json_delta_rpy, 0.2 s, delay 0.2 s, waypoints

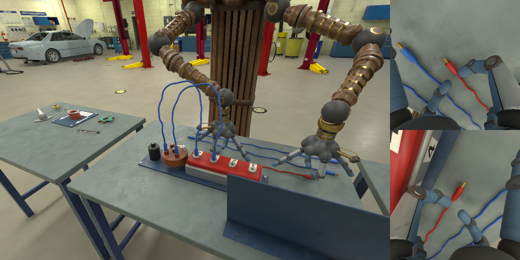R 599 109 40, 0 -1 -100, -97 25 0, 26, tips 0 -23 163, 143 0 160, 0 23 163, -145 0 159. L 607 508 40, 0 -1 -100, 98 18 0, 26, tips 0 23 163, 146 0 157, 0 -23 163, -146 0 157. Base. Camera 1316 283 592, -79 -34 -51, -39 92 -2

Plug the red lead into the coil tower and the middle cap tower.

{"right": {"position": {"x": 1.0, "y": -3.0, "z": -1.1}, "thumb": {"thumb_x": 0.0, "thumb_y": -0.4, "thumb_z": -0.2}, "index": {"index_x": 4.2, "index_y": 0.0, "index_z": -4.2}, "middle": {"middle_x": 0.4, "middle_y": 0.9, "middle_z": -0.2}, "ring": {"ring_x": -1.9, "ring_y": 0.0, "ring_z": -1.8}}, "left": {"position": {"x": 0.9, "y": -3.1, "z": 0.2}, "grip": 0.13, "middle": {"middle_x": -0.1, "middle_y": -1.4, "middle_z": 0.5}, "ring": {"ring_x": 0.1, "ring_y": 0.0, "ring_z": -0.9}}, "base": {"forward": -0.3, "left": -0.2, "turn_left": 0.0}}
